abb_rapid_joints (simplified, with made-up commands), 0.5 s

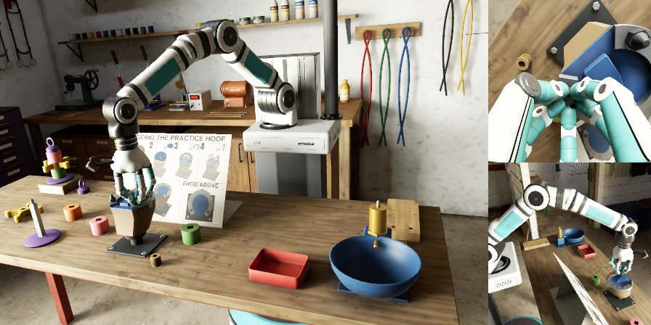R joints 22 41 76 0 62 167, 653 -241 165, 0 0 -100, -99 16 0, 16, tips 0 -16 145, 13 -4 145, 9 12 146, -11 13 145, -12 -3 145. Torso joints 681. Base. Camera 1463 436 596, -87 -37 -33, -36 93 -9
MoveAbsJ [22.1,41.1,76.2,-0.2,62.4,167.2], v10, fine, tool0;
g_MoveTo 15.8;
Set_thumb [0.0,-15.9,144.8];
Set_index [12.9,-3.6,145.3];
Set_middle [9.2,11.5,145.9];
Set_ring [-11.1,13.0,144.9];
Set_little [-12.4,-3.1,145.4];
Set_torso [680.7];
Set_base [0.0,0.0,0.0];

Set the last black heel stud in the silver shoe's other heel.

MoveAbsJ [22.1,40.9,76.5,-0.1,62.3,167.0], v10, fine, tool0;
g_MoveTo 0.3;
Set_thumb [0.0,-14.2,144.2];
Set_index [7.8,-2.9,142.3];
Set_middle [3.2,7.6,141.9];
Set_ring [-7.1,9.9,142.8];
Set_little [-7.8,-3.4,143.4];
Set_base [0.0,0.2,0.0];
